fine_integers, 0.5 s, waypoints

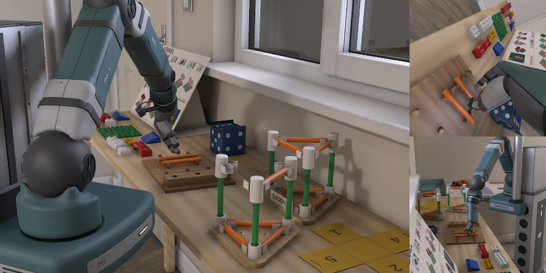R -39 618 799, 40 7 -91, -68 70 -24, 15, tips 15 26 124, 15 68 125, 7 43 74. Base. Camera 610 -664 1248, -38 88 -28, 92 40 0
-3874,61819,79887,-10796,25061,-1329,1468,1547,2572,12445,1512,6771,12540,658,4310,7410,0,0,0

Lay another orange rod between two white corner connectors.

-3721,61899,79041,-10829,25056,-1259,710,1547,3072,12445,1512,6271,12540,569,4330,7372,9,0,2
